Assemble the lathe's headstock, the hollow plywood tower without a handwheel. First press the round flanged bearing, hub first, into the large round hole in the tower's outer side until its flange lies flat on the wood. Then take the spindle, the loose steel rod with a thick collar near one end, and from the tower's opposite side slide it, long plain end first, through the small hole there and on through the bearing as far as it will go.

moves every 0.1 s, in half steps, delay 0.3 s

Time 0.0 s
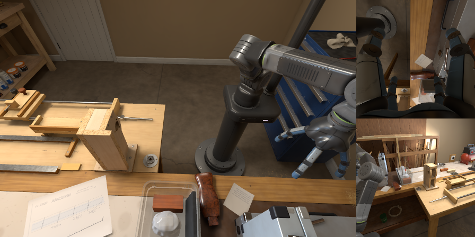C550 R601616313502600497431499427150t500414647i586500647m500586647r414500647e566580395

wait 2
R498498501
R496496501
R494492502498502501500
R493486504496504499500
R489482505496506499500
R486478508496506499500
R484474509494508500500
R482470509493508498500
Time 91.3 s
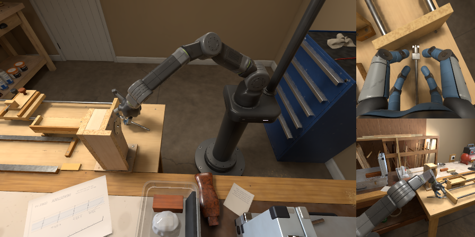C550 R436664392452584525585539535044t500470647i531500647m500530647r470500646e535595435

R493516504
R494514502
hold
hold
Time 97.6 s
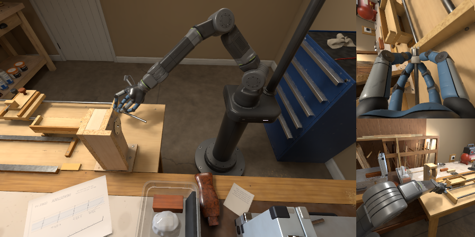C550 R435649390425556465562578491022t500477646i521501645m502515645r486500644e551579460

R498486494450498522500m493484491e472668624
R499484496447498525500e478686608
R499486496445498526500e485700587
R500488494445498526500e491708565
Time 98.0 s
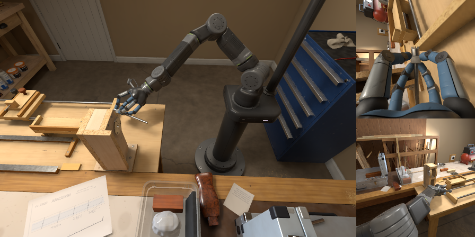C550 R436650388423543454558579477022t500477646i521501645m502515645r486500644e547593476

R502490493447498525500e499718540
R502490493449498525500e505714517
R502492493456498520500t500516492m492484491r516504491
R501494496463498516500
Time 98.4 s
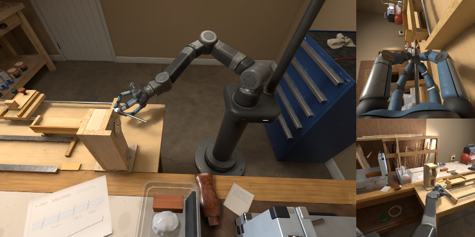C550 R435647387419519444548576456022t500477646i521501645m502515645r486500644e544621491

R499498498476500511500
hold
hold
hold
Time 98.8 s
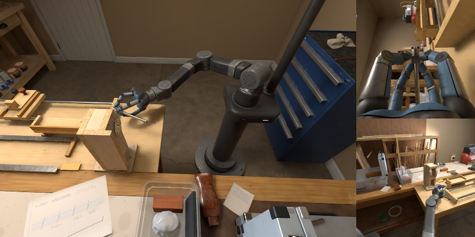C550 R436645386419496442541568439022t500477646i521501645m502515645r486500644e545650493

R500500500498500501500m491484491
hold
hold
hold
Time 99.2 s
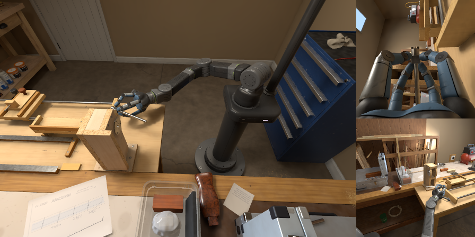C550 R436645386419490442539565435022t500477646i521501645m502515645r486500644e546658491

hold
R481490497
R461478494
R433464491499502498500t500517491i482488491m490484491
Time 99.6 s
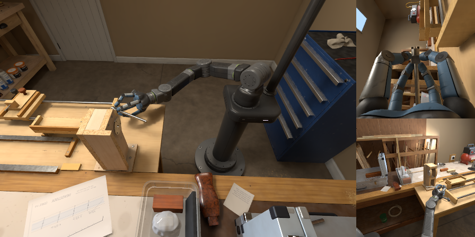C550 R436645386419490442538565435022t500477646i521501645m502515645r486500644e546659491

R414454489499502496500
R397448487498502494500
R386442486
R383440482497502497500
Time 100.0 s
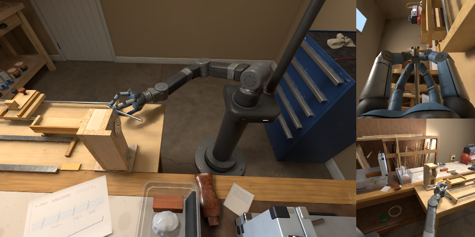C550 R429642385419490442538565434022t500477646i521501645m502515645r486500644e543657489

R382442479497504497500
R385446474
R390452470
R403460465499500498500m489484491
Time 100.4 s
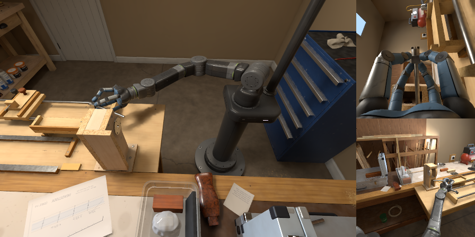C550 R412634383418491443539564434022t500477645i521501645m502515645r486500644e535647479

R416466459
R438476455500498500500
R458484452500498500500
R477490448500496500500
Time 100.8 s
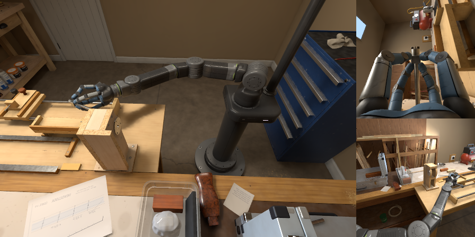C550 R396627378418492444540563433022t500477645i521501645m502515645r486500645e527640462

R489494447500494500500
R498496447500494500500
R501496450500494500500
R502496456
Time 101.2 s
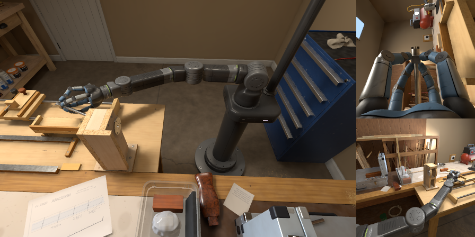C550 R389624371419492442541563434022t500477645i521501645m502515645r486500645e524636445

R502498462500496500500
Rm488484491r516503491
R501500487
hold
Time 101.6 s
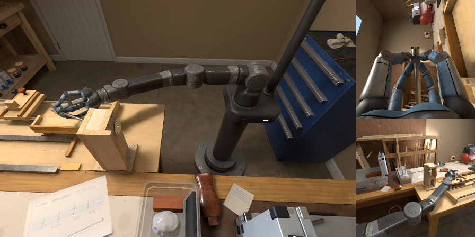C550 R389624363421492440543563435022t500477645i521501645m502515645r486500645e524635435

hold
hold
hold
hold
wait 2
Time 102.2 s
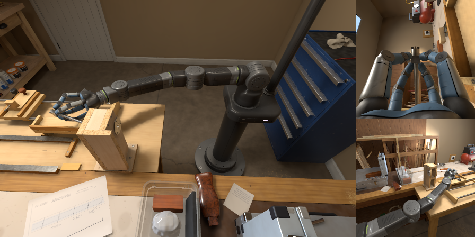C550 R389624361421492439543563435022t500477645i521501645m501515645r486500645e524634431

R501498498500496500500
R503496495501492502500
R506496490501488502500
R509498487501488502500
R511498487500488500500
R511500487500490500500
R509498487500492500500
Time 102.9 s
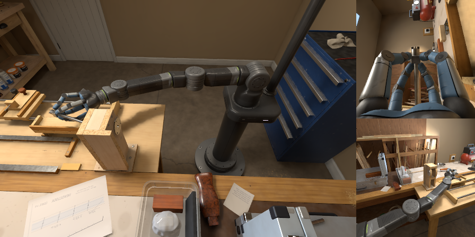C550 R389624360424491436545564437022t500477645i521501645m501515645r486500645e524634429

R508500490500494500500
R506498492500494500500
R508500492
R506500492500494500500e504498478
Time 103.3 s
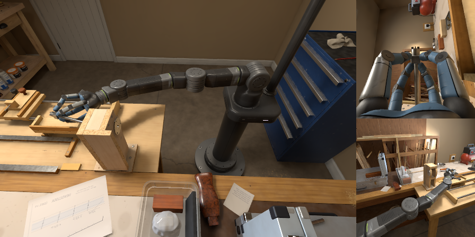C550 R391624358427491432548564440022t500477645i521501645m501515645r486500645e525634426

R507500494
R506500492499494498500
R506498492t500518491r515503492e501502502
Re498504507
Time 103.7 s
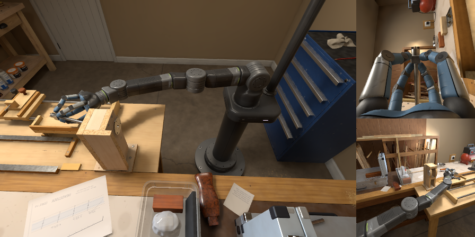C550 R392624357429491430550564441022t500477645i521501645m501515645r486500645e525633424

R503500497
R502500499
hold
hold
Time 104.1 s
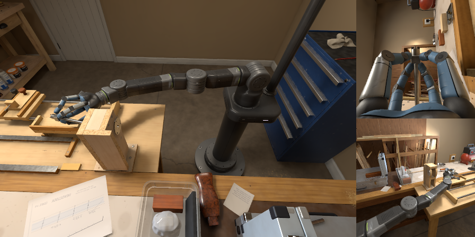C550 R393624356430492429551563442022t500477645i521501645m501515645r486500645e525633423

hold
hold
hold
hold
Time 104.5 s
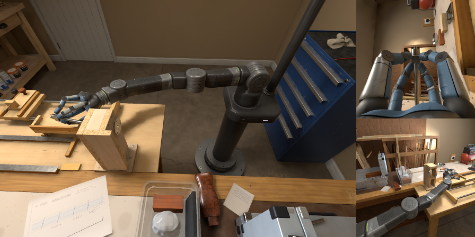C550 R393624355431492428552563442022t500477645i521501645m501515645r486500645e525633425

R501500496
R504500491
R505500486
R506500486500498500500
R509500487500496500500
R511500487500494500500
R511500489500494500500
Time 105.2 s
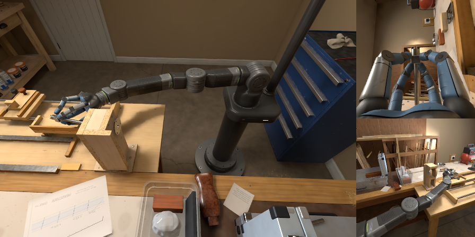C550 R394624355431492428552563442022t500477646i521501646m501515645r486500645e525634426

R514500490500492500500
R516500489500490500500
R518500489500488500500
R522500488500486500500
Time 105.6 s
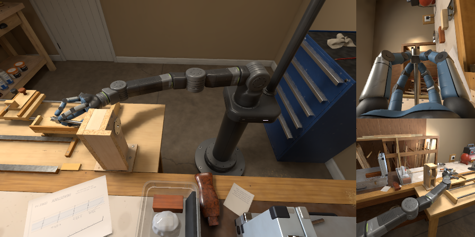C550 R395624352433492426553564444022t500477646i521501646m501515645r486500645e525634426

R525500487500484500500
R527498486500484500500
R529500486500482500500
R529498486499484498500
